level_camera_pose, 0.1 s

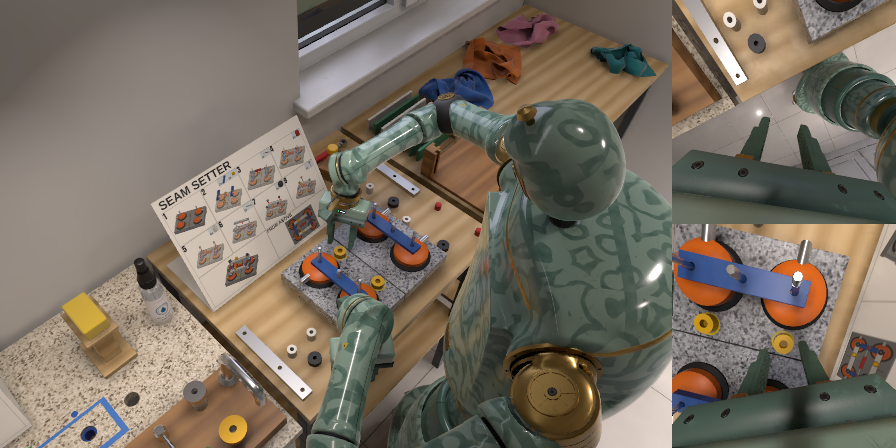R 33 1030 807, -5 98 -19, -95 1 31, 40. L 63 983 444, 0 100 0, 99 0 11, 40. Base. Camera 1123, 2 77 64, 100 -2 0
R508757452495598481405501531040 L516746361500600500599500511040 B500500500

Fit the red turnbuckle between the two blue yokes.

R508752460494598482420506560027
